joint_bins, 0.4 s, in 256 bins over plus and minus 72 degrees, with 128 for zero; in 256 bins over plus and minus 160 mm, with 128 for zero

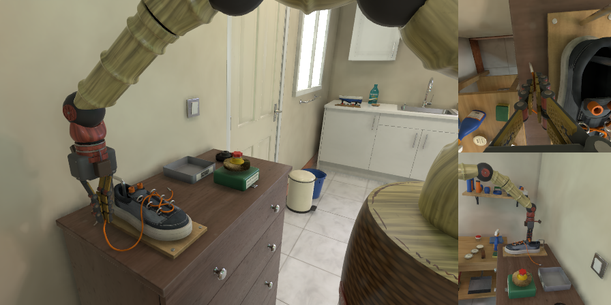R joints 7 48 26 55 -1 49 -164, 786 -97 64, 3 -1 -100, -38 -92 0, 2. Torso joints 419. Base. Camera 354 389 440, 18 -92 -33, -98 -20 1

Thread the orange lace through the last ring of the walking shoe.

119 95 151 158 92 92 194 0 128 128 128 128
